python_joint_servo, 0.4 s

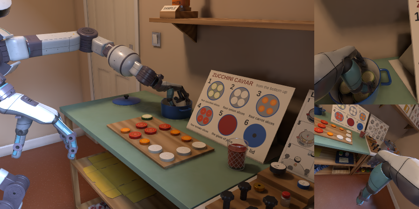R joints 50 135 -39 135 85 -17 40, 491 -490 186, 0 0 -100, 100 0 0, 119, tips 21 -14 152, 30 130 154, 6 130 155. L joints 129 40 -115 86 38 -51 124, 984 223 53, 40 -28 -87, -76 -64 -14, 43, tips 21 -15 149, 22 -102 151, 9 -54 93. Torso joints 332. Base. Camera 731 -1199 543, 8 95 -32, 100 -9 0
right.servo_j([0.879, 2.357, -0.686, 2.363, 1.485, -0.297, 0.700])
right.gripper.move(0.119)
right.move_thumb(0.021, -0.014, 0.152)
right.move_index(0.030, 0.130, 0.154)
right.move_middle(0.006, 0.130, 0.155)
left.servo_j([2.257, 0.691, -2.015, 1.508, 0.665, -0.887, 2.164])
left.gripper.move(0.043)
left.move_thumb(0.021, -0.015, 0.149)
left.move_index(0.022, -0.102, 0.151)
left.move_middle(0.009, -0.054, 0.093)
torso.move(0.332)
base.move(0.000, 0.000, 0.000)

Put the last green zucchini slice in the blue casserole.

right.servo_j([0.880, 2.359, -0.687, 2.365, 1.486, -0.295, 0.698])
left.servo_j([2.379, 0.720, -2.035, 1.596, 0.800, -0.937, 2.014])
